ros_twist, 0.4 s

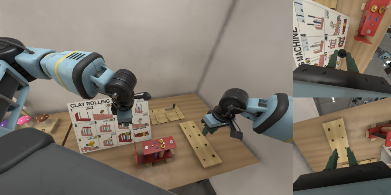R 463 -179 180, 0 1 -100, -51 86 1, 28. L 355 192 258, 11 13 -98, -88 -45 -16, 27. Base. Camera 135 26 617, 72 24 -65, 31 -95 0

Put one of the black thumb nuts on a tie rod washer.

right_twist: {linear: {x: 0.000, y: 0.000, z: 0.000}, angular: {x: 0.00, y: 0.00, z: 0.00}}
right_gripper: {position: 0.028}
left_twist: {linear: {x: -0.060, y: -0.177, z: -0.100}, angular: {x: 0.21, y: 0.26, z: -1.58}}
left_gripper: {position: 0.016}
cmd_vel: {linear: {x: 0.000, y: 0.000}, angular: {z: 0.000}}
